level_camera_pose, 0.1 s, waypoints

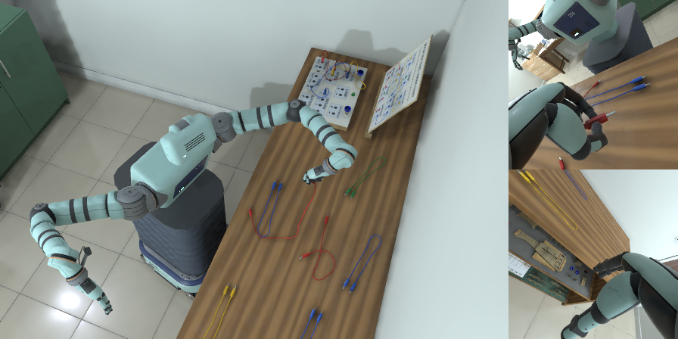R -519 1429 486, -10 99 -11, 79 1 -61, 81, tips 13 -10 103, 18 89 104, 3 90 105. L 212 1473 968, -2 100 4, 98 1 22, 1, tips 14 -29 90, 16 -47 92, 5 -38 52. Base. Camera 1621, -1 82 57, 100 1 0
R370857371490599489579501439081t500500500i500500500m500500500 L553868492498600504598501522001t500500500i500500500m500500500 B500500500

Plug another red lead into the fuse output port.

L562867495500600497595501532000t503478486i505521484
